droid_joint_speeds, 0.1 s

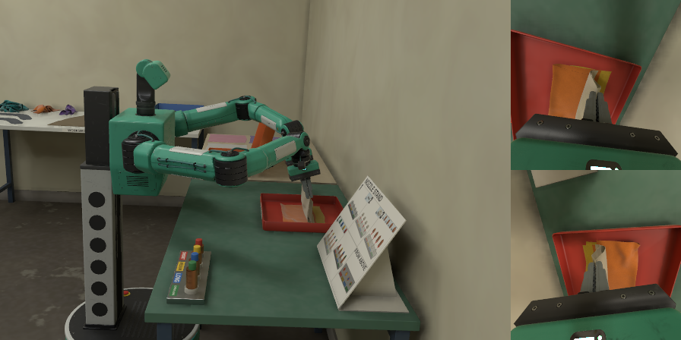R joints 94 37 -86 91 -100 86 -42, 696 -189 131, 28 0 -96, -96 -10 -28, 2. L joints 105 16 -103 81 -89 76 -20, 697 25 132, 28 0 -96, 96 9 27, 2. Torso joints 514. Base. Camera 433 -2031 713, 3 97 -26, 100 -2 5

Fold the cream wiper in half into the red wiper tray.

[-0.07, 0.12, -0.03, 0.30, -0.13, -0.08, 0.19, 1.00, -0.01, 0.08, -0.05, 0.30, -0.16, -0.08, 0.26, 1.00, 0.000, 0.000, 0.000, 0.00]
